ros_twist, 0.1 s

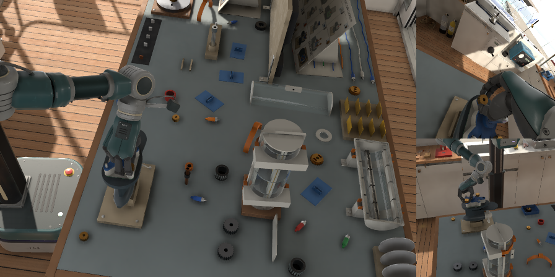R 492 -405 238, 0 -1 -100, -29 -96 1, 17, tips 14 30 124, 24 62 125, 6 62 125, -10 43 56, -22 42 51. Camera 596 -1042 1163, 9 62 -78, 100 -3 9

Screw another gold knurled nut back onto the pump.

twist: {linear: {x: 0.009, y: 0.006, z: -0.002}, angular: {x: -0.03, y: -0.03, z: -1.07}}
gripper: {position: 0.002}
thumb: {thumb_x: 0.000, thumb_y: 0.000, thumb_z: 0.000}
index: {index_x: 0.000, index_y: 0.000, index_z: 0.000}
middle: {middle_x: 0.000, middle_y: 0.000, middle_z: 0.000}
ring: {ring_x: 0.000, ring_y: 0.000, ring_z: 0.000}
little: {little_x: 0.000, little_y: 0.000, little_z: 0.000}
